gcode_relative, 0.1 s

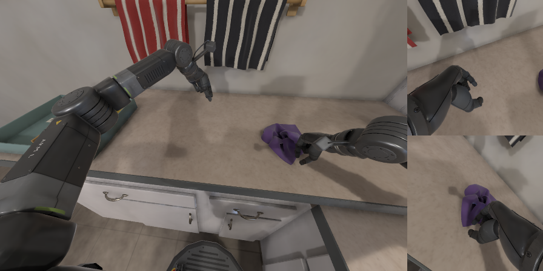R 422 -281 43, -1 0 -100, 98 19 -1, 5, tips 15 32 125, 16 60 125, 6 44 74, -10 40 66, -21 40 59. L 646 59 136, -13 -43 -89, -99 1 14, 19, tips 15 -23 124, 15 -70 125, 7 -44 75, -10 -40 66, -21 -39 60. Base. Head 8 42. Camera 93 10 430, 71 10 -69, 14 -99 -1

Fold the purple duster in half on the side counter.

T1 G91 G1 X4.1 Y-4.1 Z7.0 A0.0 B0.0 C0.0 S7.9
T1 M100 (thumb) -0.4 -1.8 -0.5
T1 M100 (index) -0.1 1.8 -0.2
T2 G91 G1 X0.0 Y0.0 Z0.0 A0.0 B0.0 C0.0 S19.1
